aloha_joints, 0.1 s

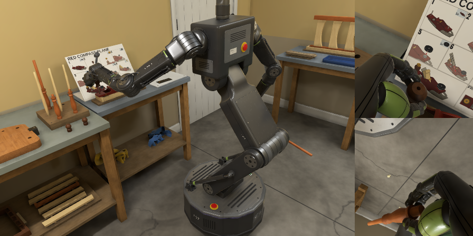R joints -24 34 -27 63 47 -75 9, -104 -342 523, -99 13 -10, 10 -3 -99, 16, tips 14 26 124, 23 57 125, 5 57 125, -10 43 56, -22 41 51. L joints 44 44 -31 65 61 -39 55, 683 367 902, 44 -64 -64, -79 -61 6, 31, tips 15 -24 124, 24 -69 125, 6 -69 125, -10 -43 56, -22 -42 51. Torso joints 406. Base. Camera -789 1046 1443, 66 -58 -48, -69 -72 -7
[0.765, 0.764, -0.532, 1.142, 1.068, -0.685, 0.966, 0.32, 0.015, -0.024, 0.124, 0.024, -0.069, 0.125, 0.006, -0.069, 0.125, -0.010, -0.043, 0.056, -0.022, -0.042, 0.051, -0.415, 0.595, -0.476, 1.091, 0.813, -1.310, 0.158, 0.17, 0.014, 0.026, 0.124, 0.023, 0.057, 0.125, 0.005, 0.057, 0.125, -0.010, 0.043, 0.056, -0.022, 0.041, 0.051, 0.406, 0.000, 0.000, 0.000]

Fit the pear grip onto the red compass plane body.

[0.764, 0.763, -0.532, 1.138, 1.072, -0.682, 0.960, 0.17, 0.016, -0.040, 0.120, 0.023, -0.060, 0.123, 0.006, -0.063, 0.123, -0.010, -0.043, 0.056, -0.021, -0.041, 0.051, -0.414, 0.595, -0.476, 1.090, 0.814, -1.312, 0.158, 0.01, 0.018, 0.054, 0.114, 0.020, 0.042, 0.118, 0.006, 0.045, 0.119, -0.010, 0.043, 0.056, -0.022, 0.041, 0.051, 0.406, 0.000, 0.000, 0.000]
